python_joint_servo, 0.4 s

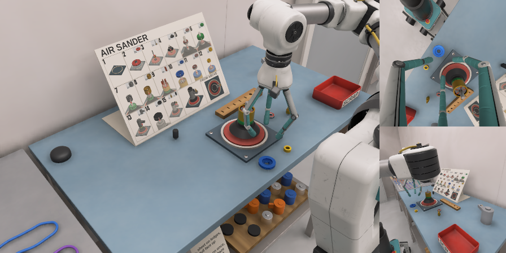R joints 101 53 -81 130 -79 98 -110, 345 -141 106, 0 0 -100, 99 14 0, 60, tips 0 -37 200, 32 18 200, -31 18 199. Torso joints 283. Base. Camera -90 494 705, 60 -51 -62, -65 -76 -1
arm.servo_j([1.770, 0.917, -1.415, 2.268, -1.371, 1.710, -1.915])
arm.gripper.move(0.060)
arm.move_thumb(0.000, -0.037, 0.200)
arm.move_index(0.032, 0.018, 0.200)
arm.move_middle(-0.031, 0.018, 0.199)
torso.move(0.283)
base.move(0.000, 0.000, 0.000)

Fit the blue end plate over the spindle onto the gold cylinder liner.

arm.servo_j([1.685, 0.903, -1.496, 2.369, -1.503, 1.628, -1.683])
arm.move_middle(-0.032, 0.018, 0.199)
torso.move(0.282)
